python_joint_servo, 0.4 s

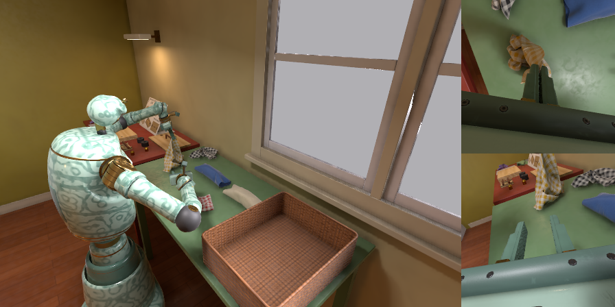R joints 61 61 -79 130 -70 9 -54, 400 -43 153, 25 95 -18, 97 -25 -1, 36. L joints 92 55 -64 105 122 -117 -117, 538 281 222, 27 -9 -96, -40 -92 -2, 2. Torso joints 280. Base. Camera -78 -1149 819, 55 72 -43, 80 -61 0
right.servo_j([1.066, 1.057, -1.376, 2.275, -1.228, 0.158, -0.938])
right.gripper.move(0.036)
left.servo_j([1.600, 0.966, -1.113, 1.831, 2.124, -2.048, -2.049])
left.gripper.move(0.002)
torso.move(0.280)
base.move(0.000, 0.000, 0.000)

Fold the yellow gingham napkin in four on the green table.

right.servo_j([1.065, 1.058, -1.376, 2.276, -1.227, 0.158, -0.938])
left.servo_j([1.727, 1.005, -1.079, 2.065, 2.048, -2.017, -1.735])
left.gripper.move(0.000)
